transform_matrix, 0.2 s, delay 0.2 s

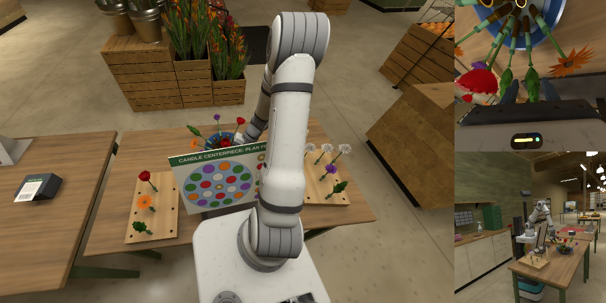R 427 -8 153, -13 50 -86, -40 -82 -41, 49. Base. Head -14 54. Camera -5 133 830, 57 -14 -81, -24 -97 0
matrix: 0.905 -0.405 -0.130 0.427 -0.293 -0.815 0.500 -0.008 -0.308 -0.414 -0.856 0.153; gripper: 0.049
base: 0.000 0.000 0.000
head: -0.239 0.940

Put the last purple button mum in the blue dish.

matrix: 0.912 -0.388 -0.131 0.424 -0.281 -0.826 0.489 -0.058 -0.298 -0.409 -0.862 0.196; gripper: 0.061
